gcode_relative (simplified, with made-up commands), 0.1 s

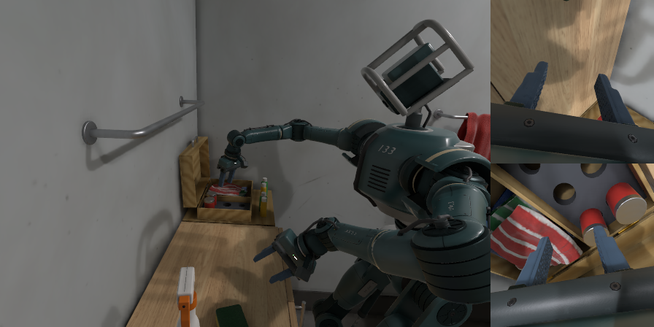R 568 -386 130, 20 -13 -97, 59 81 1, 51. L 432 152 100, 66 -30 -69, 63 -29 72, 58. Base. Camera 513 781 585, -2 -95 -30, -100 1 3

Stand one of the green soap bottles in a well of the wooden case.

T1 G91 G1 X-13.5 Y0.2 Z0.6 A0.2 B0.3 C-2.9 S51.4
